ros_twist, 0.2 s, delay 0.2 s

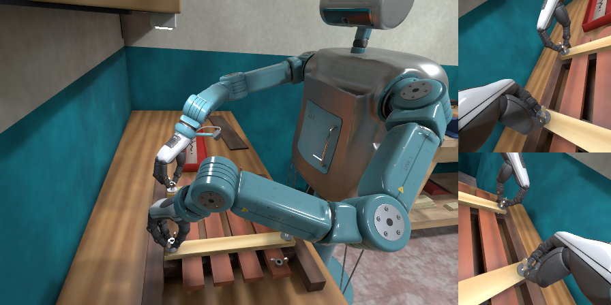R 610 48 94, 4 4 -100, 83 56 5, 8, tips 16 33 124, 21 59 126, 4 54 124. L 616 263 93, 0 1 -100, -79 62 0, 9, tips 16 -33 124, 20 -59 125, 4 -55 124. Base. Camera 614 654 520, -24 -85 -47, -97 23 8

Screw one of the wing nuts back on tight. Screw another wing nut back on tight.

right_twist: {linear: {x: 0.000, y: -0.001, z: -0.008}, angular: {x: 0.00, y: 0.00, z: -0.35}}
right_gripper: {position: 0.000}
right_thumb: {thumb_x: 0.000, thumb_y: 0.000, thumb_z: 0.000}
right_index: {index_x: 0.000, index_y: 0.000, index_z: 0.000}
right_middle: {middle_x: 0.000, middle_y: 0.000, middle_z: 0.000}
left_twist: {linear: {x: 0.000, y: 0.000, z: -0.005}, angular: {x: 0.00, y: 0.00, z: -0.31}}
left_gripper: {position: 0.000}
left_thumb: {thumb_x: 0.000, thumb_y: 0.000, thumb_z: 0.000}
left_index: {index_x: 0.000, index_y: 0.000, index_z: 0.000}
left_middle: {middle_x: 0.000, middle_y: 0.000, middle_z: 0.000}
cmd_vel: {linear: {x: 0.000, y: 0.000}, angular: {z: 0.00}}
